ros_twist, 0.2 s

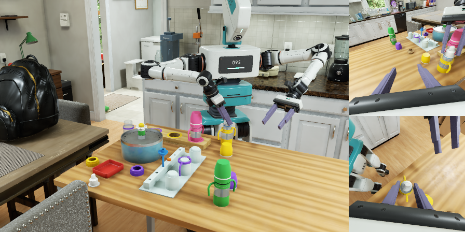R 404 -141 134, 0 50 -87, 100 -1 0, 47. L 544 28 156, 40 -75 -53, -88 -47 0, 75. Base. Camera 1866 -760 715, -92 22 -33, 23 97 0

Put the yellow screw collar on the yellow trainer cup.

right_twist: {linear: {x: 0.001, y: -0.001, z: 0.069}, angular: {x: -0.01, y: -0.02, z: 0.00}}
right_gripper: {position: 0.047}
left_twist: {linear: {x: 0.000, y: 0.000, z: 0.000}, angular: {x: 0.00, y: 0.00, z: 0.00}}
left_gripper: {position: 0.075}
cmd_vel: {linear: {x: 0.000, y: 0.000}, angular: {z: 0.00}}
